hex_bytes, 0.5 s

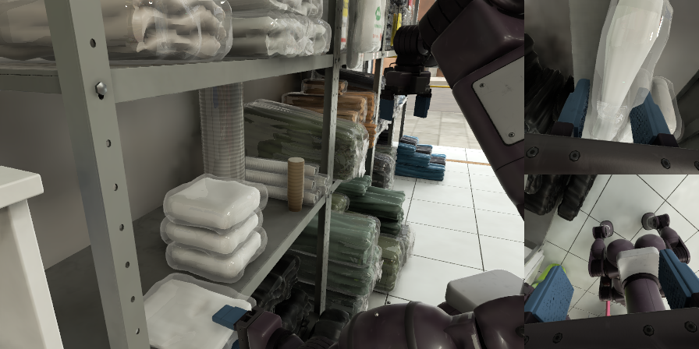R 358 159 910, 0 100 0, 95 0 32, 94. L -66 460 500, -81 11 58, -10 -99 6, 46. Camera 474, 0 33 94, 100 1 0

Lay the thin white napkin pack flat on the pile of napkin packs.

8008008008008008000007FF8138AA800800800CEA
